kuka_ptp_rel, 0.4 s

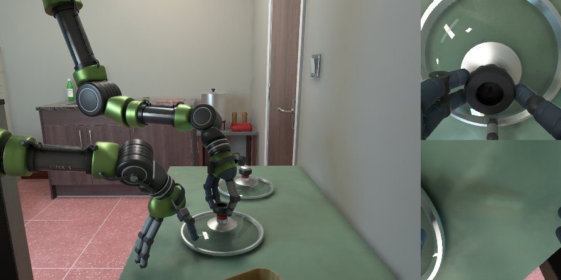R joints -21 0 82 24 -49 140, 471 -30 33, 0 0 -100, -64 -77 0, 126, tips 0 -76 145, 12 74 146, -12 74 146. L joints -9 12 76 26 -57 136, 578 100 82, -1 2 -100, 70 -71 -2, 42, tips 0 30 144, 12 -29 146, -12 -29 146. Torso joints 774. Base. Camera 685 -646 447, -17 96 -23, 98 18 -1

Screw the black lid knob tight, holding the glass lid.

R: PTP_REL {A1 0.06, A2 0.11, A3 -0.51, A4 0.19, A5 0.30, A6 -0.28}
R: SET_thumb({thumb_x 0.0, thumb_y -0.8, thumb_z 1.1})
L: PTP_REL {A1 1.53, A2 10.18, A3 -14.95, A4 5.50, A5 -25.69, A6 -40.76}
L: GRIP(25.8)
L: SET_thumb({thumb_x 0.0, thumb_y -3.5, thumb_z -2.3})
L: SET_index({index_x 0.0, index_y 5.1, index_z -2.2})
L: SET_middle({middle_x 0.0, middle_y 5.7, middle_z -2.0})
